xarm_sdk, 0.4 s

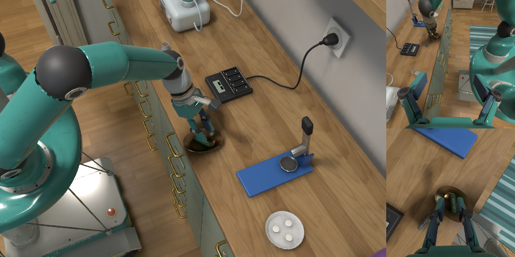R 566 -252 55, 26 -38 -89, -83 -56 0, 27. L 356 145 287, 12 -75 -65, -99 -10 -6, 96. Camera 327 -723 903, 21 49 -84, 92 -40 0
right.set_servo_cartesian([566.3, -252.2, 54.8, 179.9, -27.5, -55.7])
right.set_gripper_position(237)
left.set_servo_cartesian([355.8, 145.3, 286.6, -174.7, -49.2, -88.1])
left.set_gripper_position(850)

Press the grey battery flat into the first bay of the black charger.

right.set_servo_cartesian([585.5, -202.6, 69.7, 179.7, -28.6, -79.1])
right.set_gripper_position(264)
left.set_servo_cartesian([356.2, 146.0, 286.5, -174.7, -49.1, -88.1])
